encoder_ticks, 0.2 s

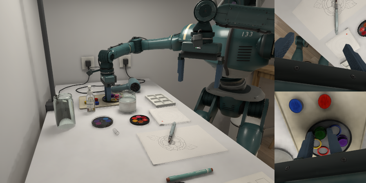R joints 63 77 -68 91 84 -85 43, 429 -479 25, 0 -1 -100, -50 -86 0, 30. L joints 104 11 -88 77 -77 98 -113, 483 4 207, 0 0 -100, 0 -100 0, 110. Torso joints 268. Base. Camera 1094 232 379, -75 -58 -32, -62 79 0
2762,2922,1274,3083,2998,1076,2541,30,3235,2174,1048,2922,1168,3162,761,110,268,0,0,2048

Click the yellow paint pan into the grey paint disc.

2765,2923,1276,3083,2999,1072,2540,36,3235,2174,1048,2922,1168,3162,761,110,268,0,0,2048
